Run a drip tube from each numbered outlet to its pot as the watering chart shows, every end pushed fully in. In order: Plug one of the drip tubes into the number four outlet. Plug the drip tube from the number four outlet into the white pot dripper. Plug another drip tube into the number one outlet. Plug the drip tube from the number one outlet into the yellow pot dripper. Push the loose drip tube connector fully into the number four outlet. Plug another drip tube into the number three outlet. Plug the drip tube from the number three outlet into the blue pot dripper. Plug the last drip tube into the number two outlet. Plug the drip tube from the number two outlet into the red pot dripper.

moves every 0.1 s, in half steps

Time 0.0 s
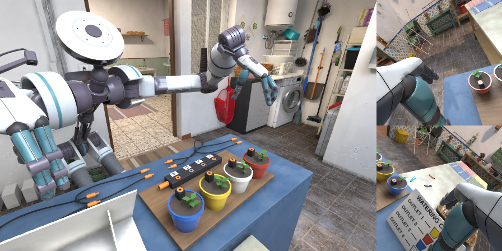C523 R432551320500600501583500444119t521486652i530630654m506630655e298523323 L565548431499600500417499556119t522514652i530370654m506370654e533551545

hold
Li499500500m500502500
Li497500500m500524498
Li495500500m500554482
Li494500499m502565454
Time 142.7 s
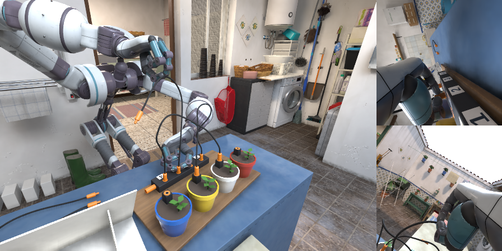C523 R484520387550577459559436451000t523548635i528564636m509555579e328473422 L492599383519539410597504522000t523455632i527431636m509444579e518582547

L507526498
L507526498
L503504497
L506502497
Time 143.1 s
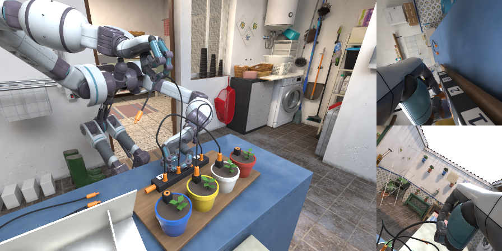C523 R484520387550577459559436451000t523548635i528564636m509555579e328473422 L492599383519540410597504522000t523455632i528431636m509444579e518582547

hold
hold
hold
hold
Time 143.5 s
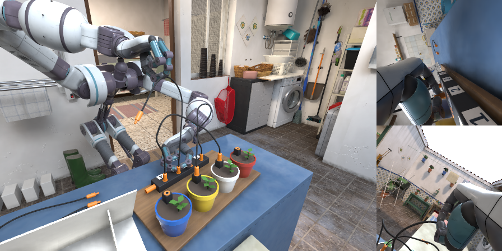C523 R484520386550577459559436451000t523548635i528564636m509555579e328473422 L492599383519540410597504522000t523455632i528431636m509444579e518582547

L503504500t503486493i503516491
L501502499t501495498i501506497
R499504501503498500500 L501502499t500501500i501500500
R496506502507496501500 L501502499i500499500
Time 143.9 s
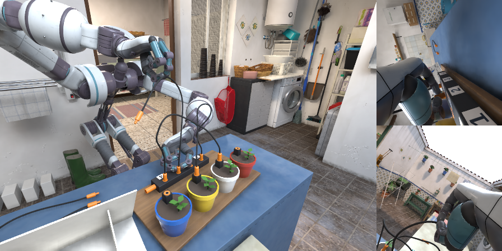C523 R484520387550577460560436451000t523548635i528564636m509555579e328473422 L492599383519540410597504522000t523456632i528430636m509444579e518582547

R492508503511492503500 Lt500501500i500499500
R487508502516490504500 Lt500501500i500499500
R483512506521486504500 Lt500503500i500497500
R482514508526484505500 L500500500t501508500i499492499m500501504
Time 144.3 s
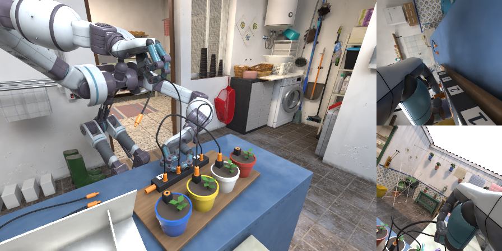C523 R482523388551582474565444449000t523548635i528564636m509555579e324473423 L493599383519540410597503522003t523458632i527427636m509444579e518582547

R483514506527482506500e484482523 L497494509t501508501i498490499m500502509
R485510505524482506500e489484520 L495486520t501504501i499495500m500502509
R486510506524484506500e492494509 L492480529t501500501m500500507
R487508505523484505500e487518488 L485474530499500501500i500501500m500500505
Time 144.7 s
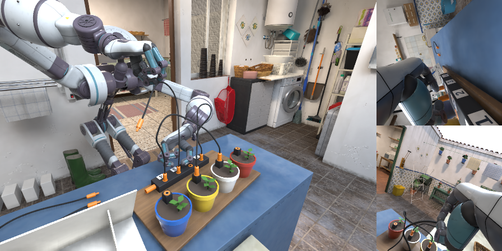C523 R478525391549587494573455448000t523548635i528564636m509555579e321471427 L491597387519539410597503522011t524464633i526420635m509446589e520580550

R489510503521484506500 L478466532497498503500t500499500i500501500m500500504
R489514503521482506500 L474460530494496503500t500501500i500499500
R489514503521482506500 L469456521492494503500t500504500i499496500e519458526
R489512503520482505500 L462456511487492505500e516448518
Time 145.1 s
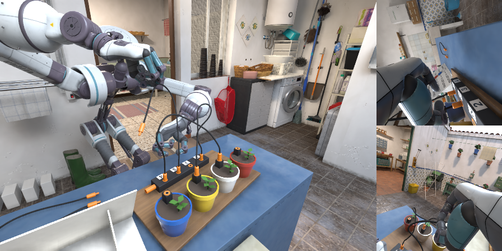C523 R476527392546588510580464451000t523548635i528564636m509555579e317484417 L487590392521537409597506525012t524465633i526419635m509446593e524573556

R489510506520482505500 L459452505483490506500t500503500e516420509
R489510506517484505500 L459458505483492506500i500499500e512436508
R492508503513488504500 L466464504485494505500e499518504
R496506504509492503500 L475476501487494505500e486594500
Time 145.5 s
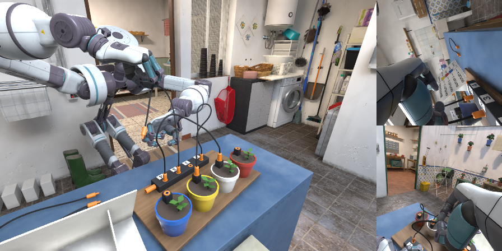C523 R474529393541588524586472457000t523548635i528564636m509555579e317496409 L479580393526527407595512530016t524468633i525416635m509446593e526564557

R499504504507494501500 L483482500489492506500
R497504503507494501500 L484478499487492505500
R494504500509494503500 L480478498489492503500e474582492
R494506500507492504500 L479478496487492502500e474570489
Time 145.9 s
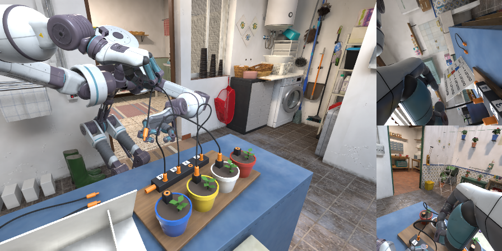C523 R473530394538587531588476459000t523548635i528564636m509555579e317500407 L475575392530521407592518534016t524468633i526416635m509446593e522583556

R494506503509492503500 L473470497483492503500e466580484
R493508504510490504500 L457454496476488508500e443614470
R492508506513488504500 L446438490471484508500e424620453
R492508503510488504500 L448432476472486506500e419598440
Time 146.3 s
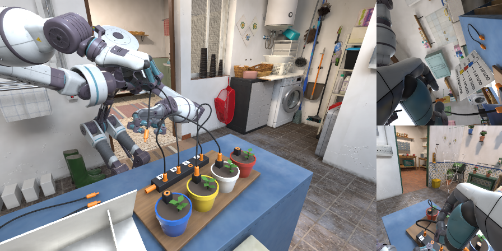C523 R471531396533585540591481464000t523548635i528564636m509555579e318504405 L467565391537508407588528538016t524468633i526416635m509446593e512601551

R493506502507492501500 L462440461479490505500e429564435
L485464458487494502500e453526448
L500486465
hold
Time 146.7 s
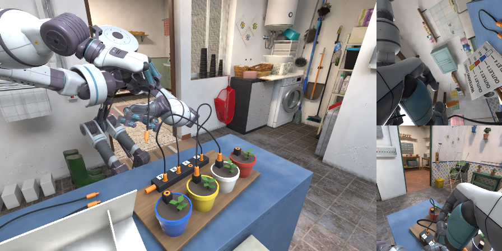C523 R471532396532585542592482466000t523548635i528564636m509555579e318505404 L465558383540502408587532538016t524468633i526416635m509446593e503607541

L503500494
hold
hold
hold
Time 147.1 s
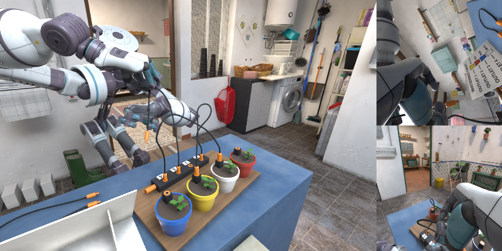C523 R471532396532585542592482466000t523548635i528564636m509555579e318505404 L465558383540501408587532538016t524468633i526416635m509446593e503607540

hold
hold
L508506491
L518512481
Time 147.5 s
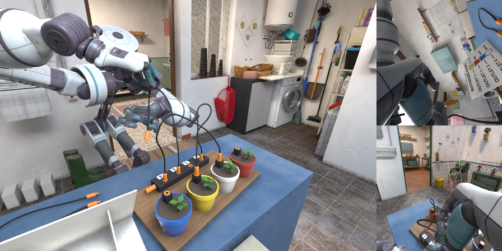C523 R471532396532585542592482466000t523548635i528564636m509555579e318505404 L466559382540501408587532538016t524468633i526416635m509446593e503607540

L523514472
L523510470t500498500i500502500
L518504470t500499500i500501500
L515502473t501495498i501505498m500500499
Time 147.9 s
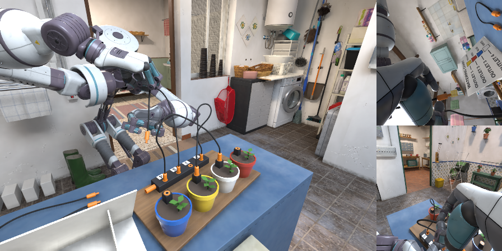C523 R471532396532585542592482466000t523548635i528564636m509555579e318505404 L470560377540501408587532538015t524467633i526417635m509446593e504603538

L508502483t500499500i500501500m500500501
L504500493t500499500
Lt500495498i501506498m500500498
Lt500501500i500501500m499500500
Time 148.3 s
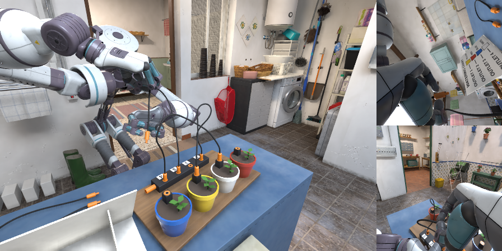C523 R471532396532585542592482466000t523548635i528564636m509555579e318505404 L471560374540501408587532538010t524463632i526420635m509446593e504602537

Lt500498501i500503501
Lt500498502i500503502m500500501
hold
Lt500496500i501505500
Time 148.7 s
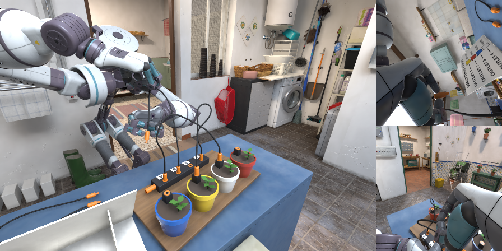C523 R471532396532585542592482466000t523548635i528564636m509555579e318505404 L471560374540501408587532538006t524461634i526424636m508446593e504602537

Lt500496500i501506500
Lt500496500i501506500
Lt500500499i500501499
Lt501493496i501508495m500500498
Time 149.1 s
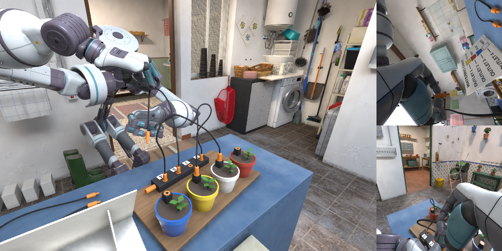C523 R471532396532585542592482466000t523548635i528564636m509555579e318505404 L471560374540501408587532538001t524459633i527429636m508446593e504602537

Lt502485491i503515490m500501496
Lt503480489i504519488
Li504517489m500500496
Lt503480490i503518489m500500496
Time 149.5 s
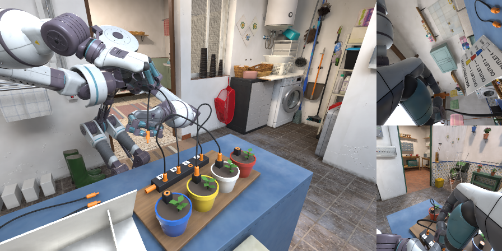C523 R471532396532585542592482466000t523548635i528564636m509555579e318505404 L471560374540501408587532538000t524457632i527431634m509446588e504602537

Lt503480491m500500496
Lm500500496
Li503519489m500500496
hold
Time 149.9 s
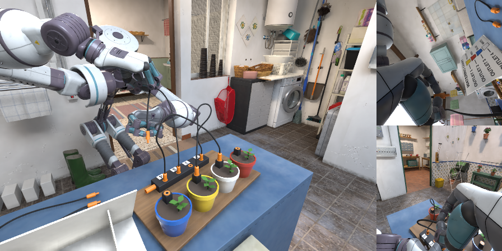C523 R471532396532585542592482466000t523548635i528564636m509555579e318505404 L471560374540501408587532538000t524456632i528431635m509446583e504602537

R493500493 L493502496504496501500t504481490m500499497
R480500484 L479504491511488500500
R467502468 L464508483521480501500
R459504459 L458508477530474503500m500499498e447508436
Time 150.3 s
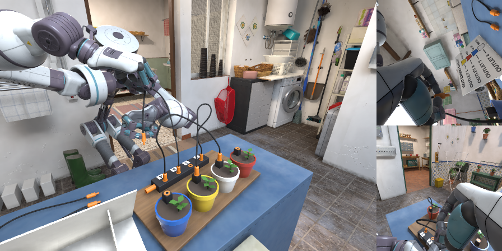C523 R467532392532585542592482466000t523548635i528564636m509555579e316508404 L467562372548510413583528549000t524456632i528431635m509445580e498605532

R460508452 L460508473533470506500e461470430
R466510449i505479484 L465506470536466509500e477432426
R477510440 L476508461536466512500e484404424
R492516427 L490512449533468515500e485386425
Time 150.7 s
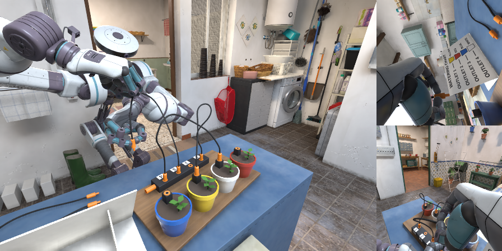C523 R460534381532585542592481466000t523548635i528564636m509555579e313513403 L461565366564532430568519571000t524456632i528431635m509445578e493594518

R516518413 L515512440524476512500e494384445
R543518411 L541512439e508390466
R563518416 L563510442e518402487
R573518423 L573508446501500501500e515408490
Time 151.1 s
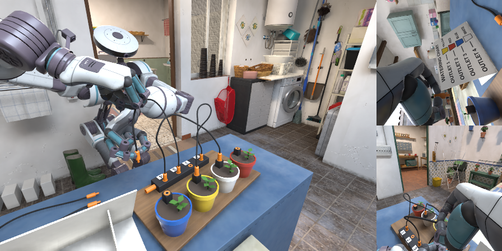C523 R467537365532584543593482467000t523548635i528564636m509555579e325510400 L468567356568540438561515578000t524456632i528431635m509445578e493573510

R571518424 L573506446e510410493
R569518425 L569508444e500410486
R566526430e600512484 L568514446e491422486
R562538437e590540481 L565526451t504479489i504520488e482454481
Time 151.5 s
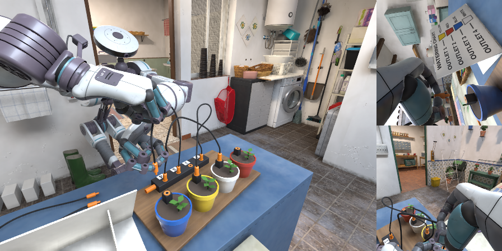C523 R482541349532584543593482467000t523548635i528564636m509555579e346509397 L483570344568540439561515578000t524456632i528431635m509445578e493556507

R550550451e566556480 L551536463e483490484
R529552467e535554483 L529542478
R509538484e512536487 L512530490
R500516497e501516493 L501512499
